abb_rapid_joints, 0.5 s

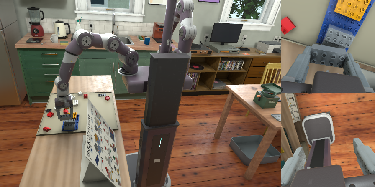R joints -4 -6 23 129 0 34 4, 302 -172 303, 0 0 -100, 0 -100 0, 94. L joints 107 51 15 91 0 23 -103, -62 596 106, 0 1 -100, 7 -100 -1, 62. Torso joints 871. Base. Camera -1125 496 866, 82 -28 -50, -28 -96 8
T_ROB_R: MoveAbsJ [-3.7,-5.5,23.1,129.0,0.0,33.6,3.6], vmax, fine, tool0;
T_ROB_R: g_MoveTo 94.0;
T_ROB_L: MoveAbsJ [106.7,51.5,14.8,90.6,0.5,22.6,-103.0], vmax, fine, tool0;
T_ROB_L: g_MoveTo 62.4;
Set_torso [870.8];
Set_base [0.0,0.0,0.0];

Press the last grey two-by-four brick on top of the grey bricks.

T_ROB_R: MoveAbsJ [-3.6,-5.6,23.0,129.0,0.1,33.6,3.5], vmax, fine, tool0;
T_ROB_L: MoveAbsJ [108.8,53.2,16.8,90.9,0.6,18.8,-114.3], vmax, fine, tool0;
T_ROB_L: g_MoveTo 52.6;
Set_base [0.1,0.1,0.0];
